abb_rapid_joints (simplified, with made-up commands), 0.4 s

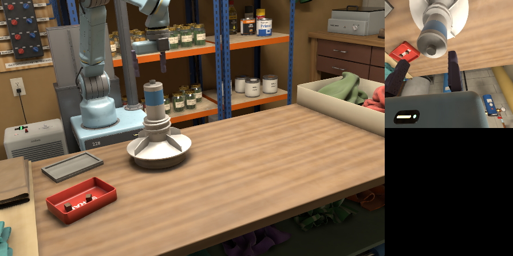R joints -3 22 18 83 -33 90 -6, 549 135 291, 0 0 -100, 0 100 0, 72. Torso joints 450. Base. Camera 1591 -224 521, -86 37 -37, 42 91 -6
MoveAbsJ [-2.9,22.0,17.9,82.9,-33.4,90.4,-5.6], v10, fine, tool0;
g_MoveTo 72.0;
Set_torso [449.9];
Set_base [0.0,0.0,0.0];

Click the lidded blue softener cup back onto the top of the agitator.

MoveAbsJ [-2.0,16.6,17.8,82.7,-34.6,97.5,-10.0], v150, fine, tool0;
Set_base [0.0,0.2,0.0];
